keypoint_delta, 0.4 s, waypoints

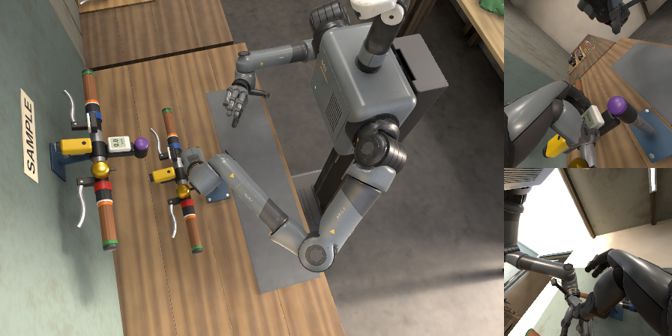R -23 1047 641, -24 15 -96, -4 -99 -14, 70, tips 17 3 124, 28 90 125, 6 90 125, -13 40 66. L -149 1147 515, -17 98 7, 32 13 -94, 34, tips 17 -19 123, 26 -70 125, 6 -70 125, -14 -43 56. Base. Camera 2210, 3 91 41, 100 -3 0

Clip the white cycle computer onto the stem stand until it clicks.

R499500499501505502501496500t500500500i500500500m500501500r500500499 L505505513485493486494505459t503474494i499513497m500514495r500500500 B500500500
